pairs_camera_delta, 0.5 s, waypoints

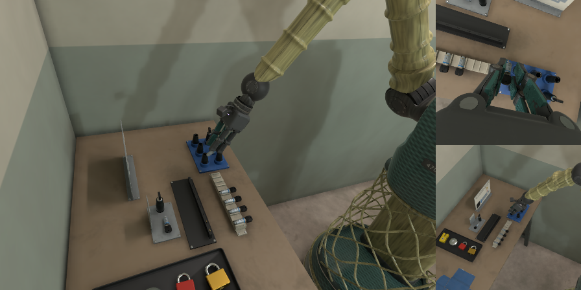R -5 -1 903, -52 76 40, -32 -60 73, 19. Base. Camera 676, 9 -78 -61

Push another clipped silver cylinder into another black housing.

position x=-52 y=-55 z=+45 rotation rx=+10.7 ry=+18.6 rz=-23.4 grip=-19 | base forward=+0 left=+0 turn_left=+0.0
